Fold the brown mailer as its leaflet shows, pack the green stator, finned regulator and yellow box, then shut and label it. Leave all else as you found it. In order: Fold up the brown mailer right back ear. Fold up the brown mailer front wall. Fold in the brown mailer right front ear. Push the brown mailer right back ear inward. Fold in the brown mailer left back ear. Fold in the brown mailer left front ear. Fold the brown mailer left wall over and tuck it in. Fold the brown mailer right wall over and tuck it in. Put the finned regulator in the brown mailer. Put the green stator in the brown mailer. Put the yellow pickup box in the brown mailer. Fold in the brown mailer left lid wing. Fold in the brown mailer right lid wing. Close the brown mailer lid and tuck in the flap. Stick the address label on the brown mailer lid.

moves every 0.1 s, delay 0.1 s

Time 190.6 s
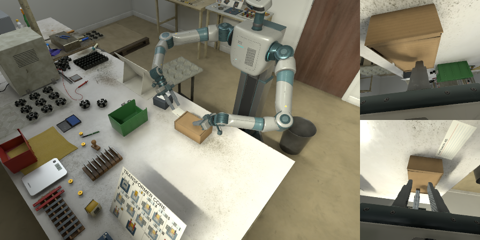C545 R492771546548577458566500575044e475701657 L522784521442565550435500424000e646739480

L538485467495499494500
L543489462494500493500
L545490461494500493500
L542491462494500493500
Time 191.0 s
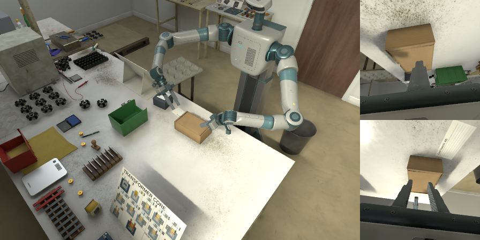C545 R492770546548577458566500575044e475701657 L535778509446572544436499423000e655731475

L530494474
L515496488498501497500
hold
hold
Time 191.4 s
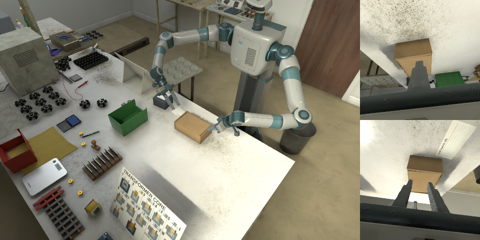C545 R492770546548577458566500575044e475701657 L544777500451577541436500423000e663725473

hold
hold
R502499501499501500500
R502501503499503498500
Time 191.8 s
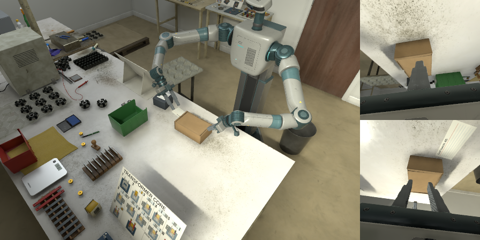C545 R492771546548576457566500575044e475701658 L544777500451577541435500424000e663725473

R503503505499507496500
R503505507499511493500
R504506510499516490500
R505506513499520487500
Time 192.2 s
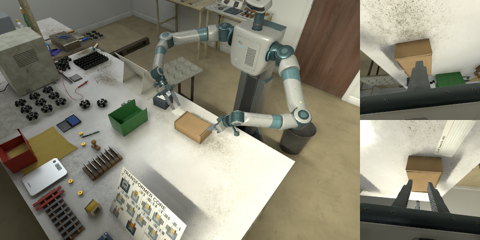C545 R492772548548573452573497568044e475703661 L544777500451577541435500424000e663725473

R504507517499524484500
R503506520499527482500
R502505524499530479500
R501503528499533477500
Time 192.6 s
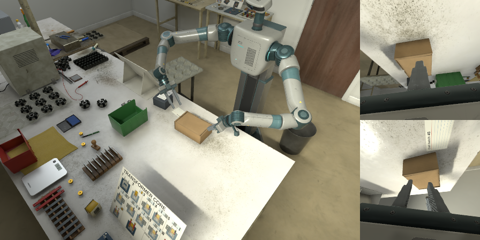C545 R494775555544562435589478539044e478708679 L544777500451577541435500424000e663725473

R499501532499536475500
R496499537499537473500
R493498542500539471500
R490496546500540471500
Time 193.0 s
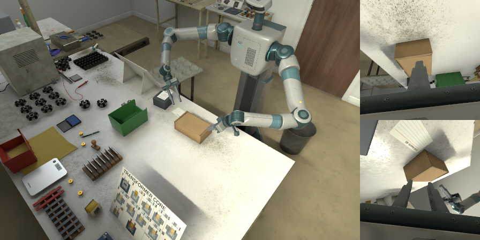C545 R493775565531551420588453504044e482709695 L544777501451577541435500424000e663725473

R489495550499540471500
R488493554499540471500
R488492557499540472500
R488491558499539474500e530478548
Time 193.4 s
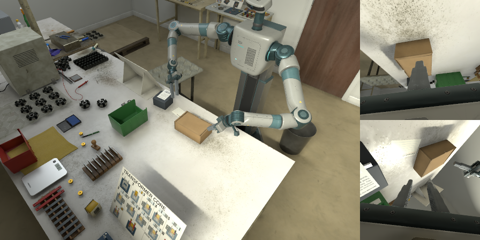C545 R488773586500544410551423463044e494704722 L544777501451577541435500424000e662726473

R489490558498537476500e529474542
R490489557497535478500
R492489556497533480500
R494490552497530483500
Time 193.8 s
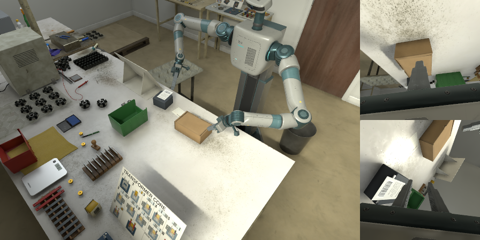C545 R484770607473545415507413451044e505693736 L544777501451577541435500424000e662726473

R496490548498526486500
R497491542498523489500
R498492535499519491500
R499493527499515493500
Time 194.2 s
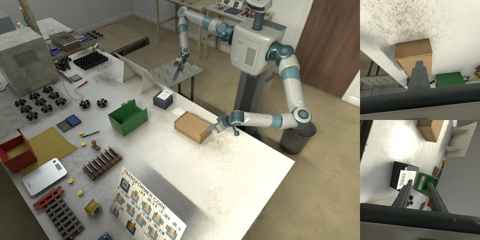C545 R482767623456549424479413456044e512684742 L544777501451577541435500424000e662726473

R501495518499510496500
R501497510
R501498504
hold
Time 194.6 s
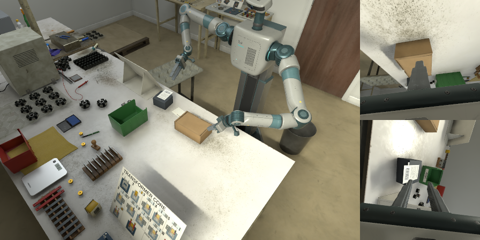C545 R482766627452550428472413459044e514682744 L544777501451577541435500424000e662726473

R501499500500500500500
R501499500
hold
R500507500498500501500
R498523498495500504500
R497539496491500506494
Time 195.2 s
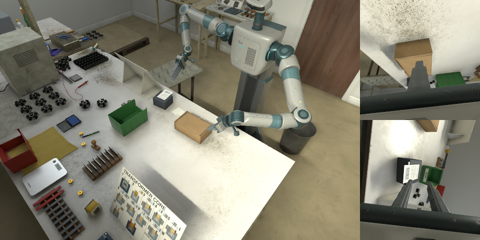C545 R481769627451547427473412461044e512684743 L544777501451577541435500424000e662725473

R496548494488500508500
R496547492488500508494
R496538488490500507500
R493525484493500505500
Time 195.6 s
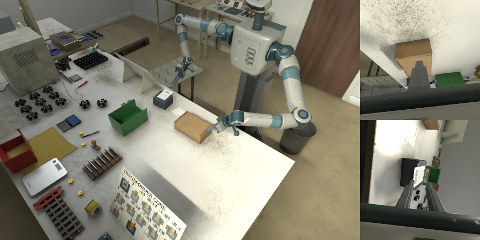C545 R479784625447534422481406472034e505697736 L544777501451577541435500424000e662726473

R489514480495500503500 L502499500
R487506480497500502500
R490502484
R494500491
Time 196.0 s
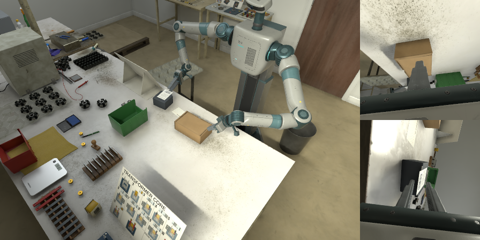C545 R475789618446526420485404478034e500709728 L544777500451577541435500424000e662725473

hold
hold
hold
R501499500500500500466
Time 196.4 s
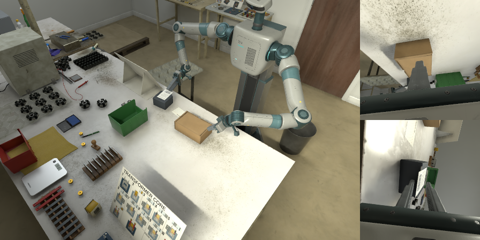C545 R474789617446526420485404478034e500709727 L544777501451577541435500424000e662725473

hold
hold
hold
hold
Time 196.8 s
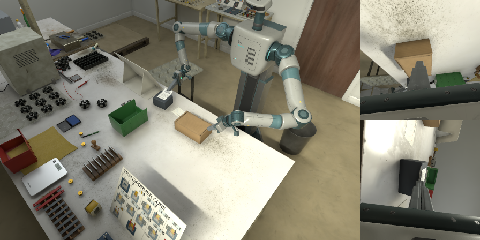C545 R474789617446526420485403478000e500709727 L544777500451577541435500424000e662725473

hold
R502490501502500499500
R502480502505500497500
R502466503508500495500
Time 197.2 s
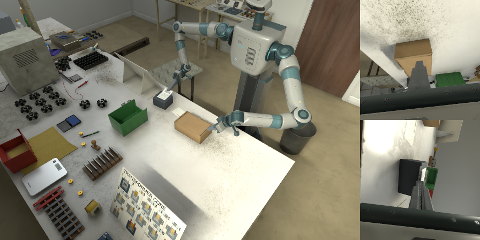C545 R474788617446527420485404477000e500709727 L544777500451577541435500424000e662726473

R503459503509500494500
R505457497509500493500
R506460489509500494500
R509470472507499495500
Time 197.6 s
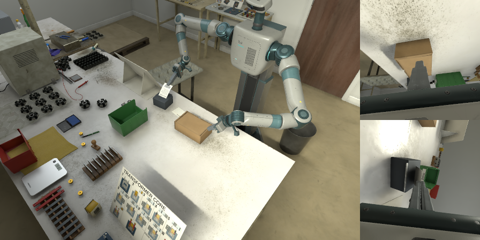C545 R475774617448540424477408467000e504697735 L544777501451577541435500424000e662725473

R510481457
R512491445
R512495439
R513497436
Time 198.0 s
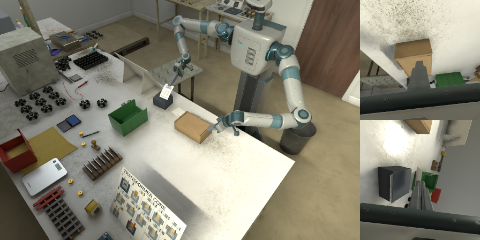C545 R478768598451546426475411462000e497703725 L544777500451577541435500424000e662726473

R514497435
R515497436
R516497438501501500500e475531429
R521497441e480528425
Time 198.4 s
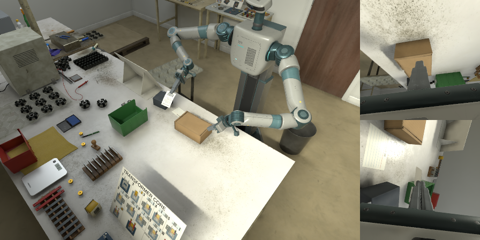C545 R482767578451546426474411462000e489714708 L544777500451577541435500424000e662725473

R526497444501502500500e484526425
R533497448501502499500e491528425
R538497452501503499500e496528423
R544497456501504499500e502529421
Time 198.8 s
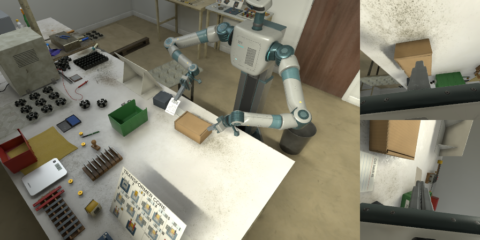C545 R493767556449547428473412461000e482726676 L544777500451577541435500424000e662725473

R548497458501504499500e509528418
R551497460502504499500e516528417
R551499462502504499500e521526420
R545506466501504499500e524524431
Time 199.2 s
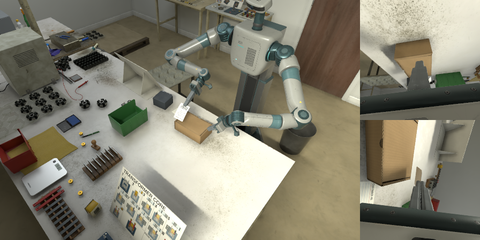C545 R511766541447549432470413461000e487736646 L544777500451577541435500424000e663725473

R535513472501504499500
R521512483
R510506493
hold
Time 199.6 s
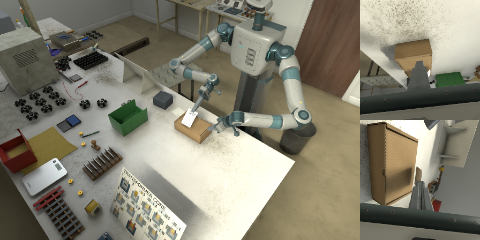C545 R520770533444551434467414461000e493742632 L544777500451577541435500424000e663725473

hold
hold
hold
hold
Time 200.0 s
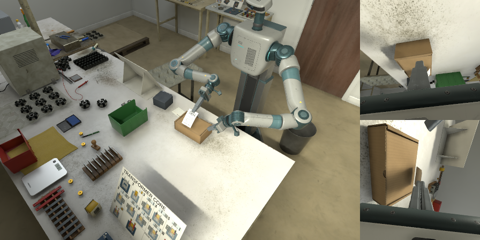C545 R520770533445551434467414461000e493742632 L544777500451577541435500424000e663726473

hold
R499499502
hold
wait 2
R501507503 L492501506e489499500
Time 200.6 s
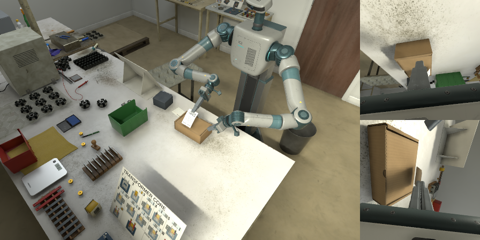C545 R520770533445551434467414461000e493742633 L544777500451577541435500424000e663726473

R502516505 L483503512
R505522508 L476504516
R506522510 L475504518
R508522510 L475503517
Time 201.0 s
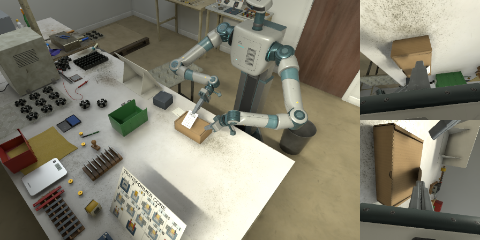C545 R521777535445551434467414461000e495746635 L537778505451577541435500424000e655727473

R507521509 L476504517
R506519508 L476504516500499500500
R505515506 L476504517
R504513505 L475504517
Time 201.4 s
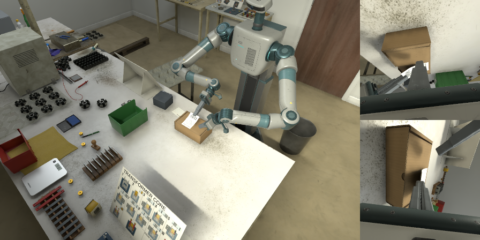C545 R523784538445551434467414461000e497750638 L528780510451577541436500423000e646729476

R502509503 L476504517
R502505502 L476505517
L476505518
L475505520
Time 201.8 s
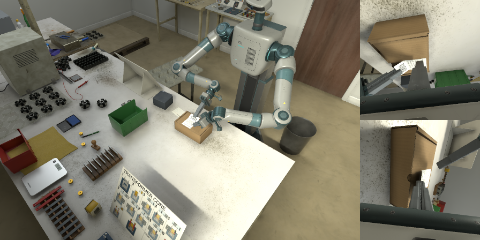C545 R524787538444550434468414461000e498752639 L519782516451577541436500423000e637731479

L474506521e471503511
L476507520
L481509517
L488512512
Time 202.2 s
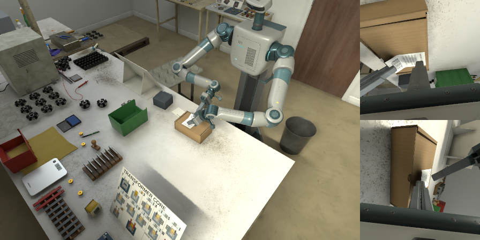C545 R524787538445550434467414461000e498751639 L511785522451577541436500423000e630732481

L495513506
L499510503
hold
hold
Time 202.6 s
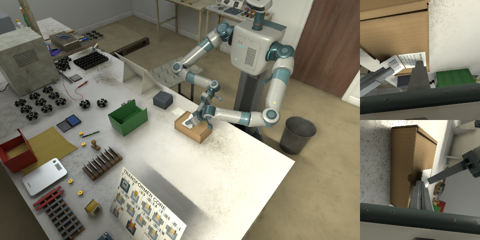C545 R524787538444551434467414461000e498751639 L509788524451576541436500423000e627734484

R501497501500500500510
R501495501500500500511
R501494500
R502492502500500500504e497496497
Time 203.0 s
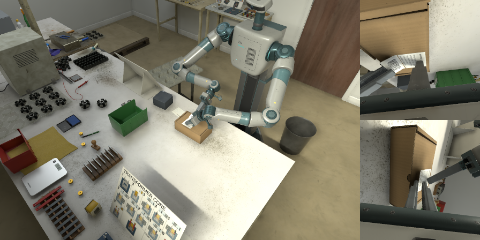C545 R524786538445551434467414461011e498751639 L509788524450576541436500423000e627734484

R508488511e498497498
R513485520e498499502
R504482526e493494511
R488481527501500499500
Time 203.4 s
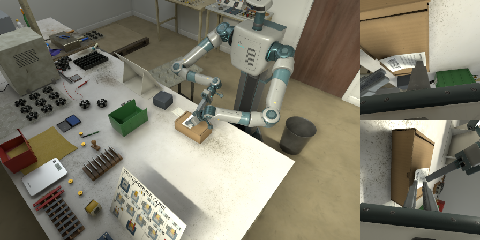C545 R527781544445551434467414461015e497750640 L509788524450576541436500423000e627734484

R467480526502500498500
R455481525503500498500
R448481525503500498500
R447481525503500498500e474456552
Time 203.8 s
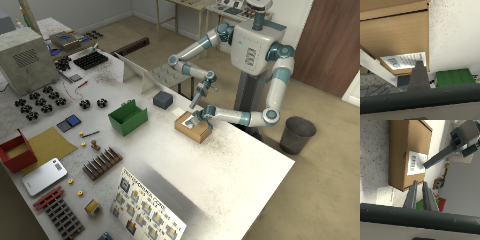C545 R513775553446554435466416459015e488740654 L509788524450576541436500423000e627734484

R447480525503500497500
R450481523
R465487516502500498500
R483493508
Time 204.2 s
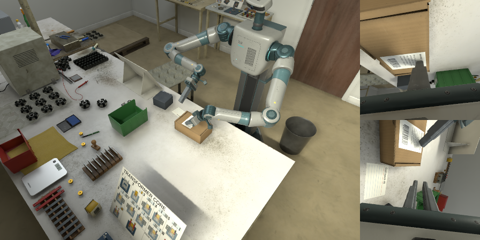C545 R495768561447557437463418456015e482726672 L509788524450577541436500423000e627734484

hold
R500499500
hold
hold
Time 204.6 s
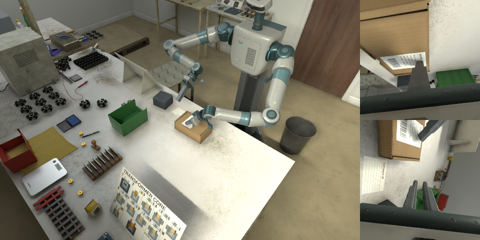C545 R494768561448558437463418456015e481724673 L509788524450576541436500423000e627734484

hold
R501500500
R501500499
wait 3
L501499500
L503495503
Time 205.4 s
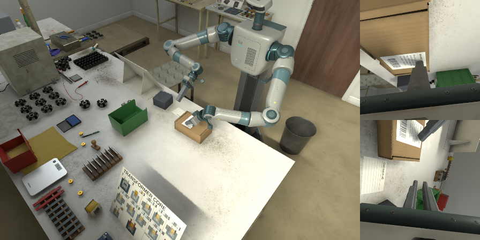C545 R494768561448558437463418456015e481725673 L509788524451577541436500423000e627734484

L513494515
L522496526
L521503524
L513509513
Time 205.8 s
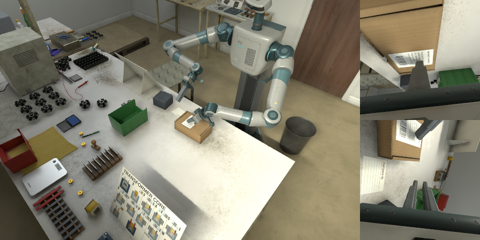C545 R494768561448558437463418456015e481725673 L514787531451577541436500423000e630735483

hold
hold
L501500500
L503495503e498495498
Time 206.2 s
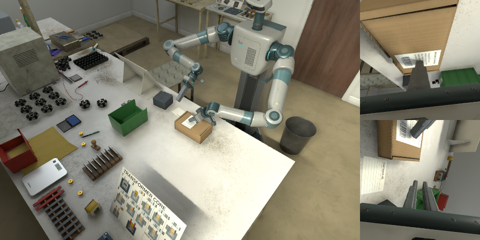C545 R494768561448558437463418456015e481725673 L515788532450576541436500423000e631736483

L513494515e504497497
L522496526e511501497
L521504523
L512509513
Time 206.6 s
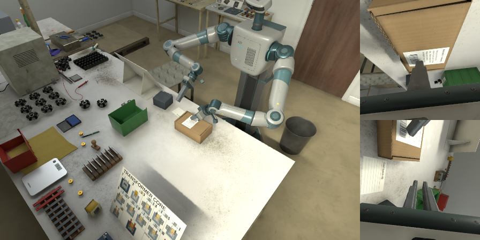C545 R494768561448558437463418456015e481725673 L520787537451577541436500423000e633735482

L504509503
L501505501
hold
hold
hold
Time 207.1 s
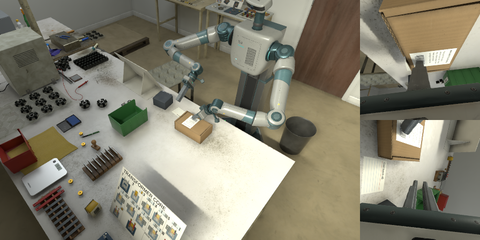C545 R494768561448558437463418456015e481725673 L521788539450576541436500423000e635737482

R501499500500500500535 L505492497
L511479492500500499510
R501499500 L522472479
L534473467500500500518
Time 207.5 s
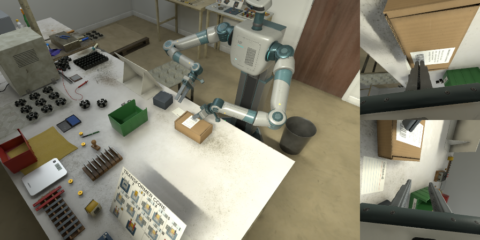C545 R494768561448558437463419456050e481725673 L524783536451577541436500423010e638734480

L543478459e547479481
L546480456500500500512
L545481455
L544481456500501500517
